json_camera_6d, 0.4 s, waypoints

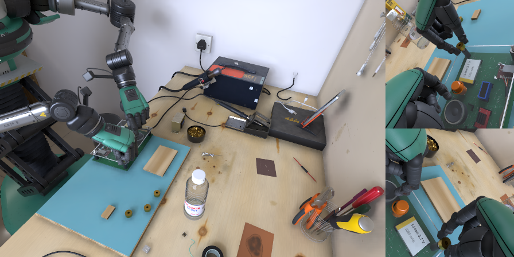R -196 84 649, -7 77 63, 99 -4 16, 0, tips 4 36 126, 26 54 126, 6 44 74, -10 41 65, -22 39 59. L -200 0 753, -7 77 64, -52 -58 63, 32, tips 15 -15 125, 15 -79 125, 6 -43 74, -10 -40 66, -22 -39 60. Base. Camera 558, 7 -77 -64
{"right": {"position": [-0.196, 0.084, 0.649], "rotation": [-0.153, -0.638, 0.755, 0.986, -0.043, 0.164], "gripper": 0.000, "thumb": [0.004, 0.036, 0.126], "index": [0.026, 0.054, 0.126], "middle": [0.006, 0.044, 0.074], "ring": [-0.010, 0.041, 0.065], "little": [-0.022, 0.039, 0.059]}, "left": {"position": [-0.200, 0.000, 0.753], "rotation": [-0.853, 0.285, -0.438, -0.517, -0.576, 0.633], "gripper": 0.032, "thumb": [0.015, -0.015, 0.125], "index": [0.015, -0.079, 0.125], "middle": [0.006, -0.043, 0.074], "ring": [-0.010, -0.040, 0.066], "little": [-0.022, -0.039, 0.060]}, "base": [0.000, 0.000, 0.000]}

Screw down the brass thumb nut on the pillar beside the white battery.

{"right": {"position": [-0.195, 0.085, 0.649], "rotation": [-0.153, -0.638, 0.755, 0.985, -0.042, 0.165], "gripper": 0.000, "thumb": [0.013, 0.039, 0.125], "index": [0.020, 0.050, 0.124], "middle": [0.006, 0.044, 0.074], "ring": [-0.010, 0.041, 0.065], "little": [-0.021, 0.039, 0.059]}, "left": {"position": [-0.201, 0.004, 0.757], "rotation": [-0.853, 0.285, -0.437, -0.517, -0.573, 0.636], "gripper": 0.032, "thumb": [0.015, -0.015, 0.124], "index": [0.015, -0.079, 0.125], "middle": [0.006, -0.043, 0.074], "ring": [-0.010, -0.040, 0.066], "little": [-0.021, -0.039, 0.060]}, "base": [0.000, 0.000, 0.000]}
